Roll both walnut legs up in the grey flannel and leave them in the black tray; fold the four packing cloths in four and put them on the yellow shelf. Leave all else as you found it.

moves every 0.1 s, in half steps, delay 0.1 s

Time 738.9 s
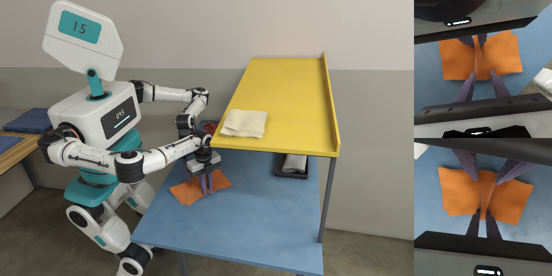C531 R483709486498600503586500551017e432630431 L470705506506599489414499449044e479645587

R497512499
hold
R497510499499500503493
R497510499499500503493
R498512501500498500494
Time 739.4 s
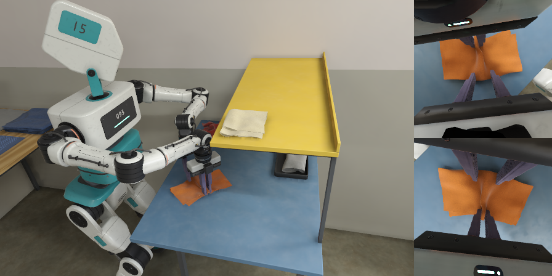C531 R483709486498600503586500551012e432630431 L470705506506599489414499449044e479645587

R497512499500500500494
R497510499501500502494
hold
hold
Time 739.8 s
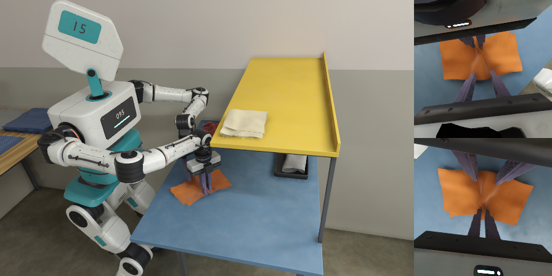C531 R483709486499600503586500551012e432630431 L470705506506599489414499449044e479645587

hold
L500506500
L502516499
L501524497
L501526497
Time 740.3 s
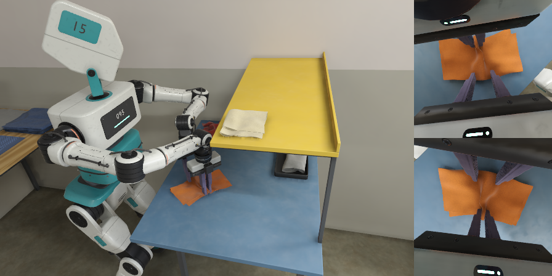C531 R483709486498600503586500551012e432630431 L470706506506599489414499449044e479646587

L502522499
L500520500
L500518500
L500514500
L500512500
L500510500
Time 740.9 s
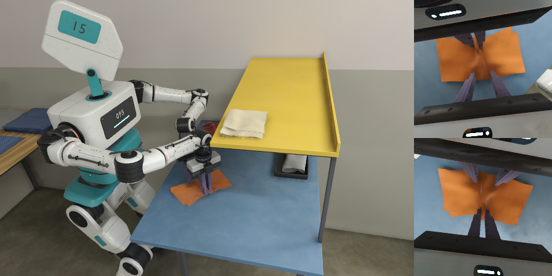C531 R483709486499600503586500551012e432630431 L470709506506599490414500449044e478647587

L500510500500500500497
hold
L500508500
hold
L501510502500500500497
hold
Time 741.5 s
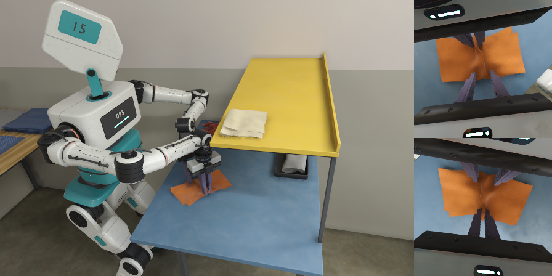C531 R483709486499600503586500551012e432630431 L470709506506599490414500449042e478647587

hold
hold
L501510502500498500497
hold
L501512502
